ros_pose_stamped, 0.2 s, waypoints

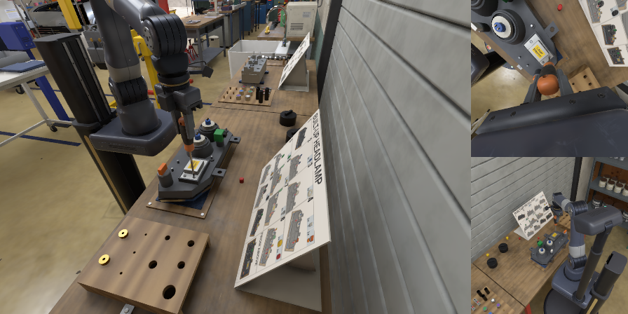R 399 -253 1113, 0 0 -100, 91 -41 0, 32. Base. Camera 649 -701 1417, -20 76 -63, 97 23 -3
pose: {position: {x: 0.3993, y: -0.2529, z: 1.1133}, orientation: {x: -0.840, y: -0.543, z: -0.001, w: 0.000}}
gripper: {position: 0.0315}
base: {forward: 0.0000, left: 0.0000, turn_left: 0.000}

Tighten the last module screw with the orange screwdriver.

pose: {position: {x: 0.4000, y: -0.2535, z: 1.1119}, orientation: {x: -0.941, y: -0.339, z: -0.001, w: 0.000}}
gripper: {position: 0.0000}
base: {forward: 0.0001, left: 0.0002, turn_left: 0.000}
